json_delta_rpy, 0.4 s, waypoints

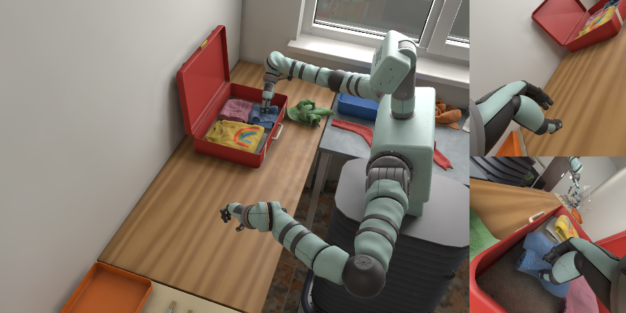R 570 -381 35, 0 8 -100, 0 100 8, 5, tips 10 31 104, 19 48 105, 4 50 106. L 470 338 132, 19 -9 -98, -89 41 -21, 30, tips 12 -18 104, 18 -60 105, 3 -60 106. Base. Camera 222 1170 1171, 22 -71 -67, -94 -33 4

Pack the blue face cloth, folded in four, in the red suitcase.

{"right": {"position": {"x": 0.2, "y": 0.7, "z": -0.7}, "rotation": {"roll": -0.5, "pitch": 0.0, "yaw": 0.0}, "grip": 0.24, "thumb": {"thumb_x": 3.2, "thumb_y": -9.4, "thumb_z": 0.1}, "index": {"index_x": -2.0, "index_y": 9.5, "index_z": -0.1}, "middle": {"middle_x": 0.2, "middle_y": 6.0, "middle_z": -0.5}}, "left": {"position": {"x": 0.0, "y": 0.1, "z": -0.1}, "rotation": {"roll": -0.1, "pitch": 0.0, "yaw": 0.0}, "thumb": {"thumb_x": -0.1, "thumb_y": -0.3, "thumb_z": 0.0}, "index": {"index_x": 0.0, "index_y": -0.4, "index_z": 0.0}, "middle": {"middle_x": 0.0, "middle_y": 0.3, "middle_z": 0.2}}}
